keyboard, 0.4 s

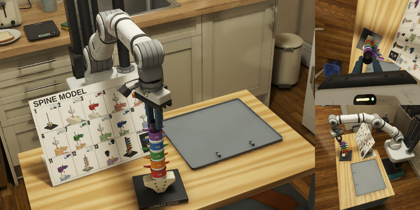R -53 768 1096, 1 100 1, -66 0 75, 26. Base. Camera 1893, -3 54 84, 100 6 0

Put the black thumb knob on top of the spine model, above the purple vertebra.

> i1 e48 x26
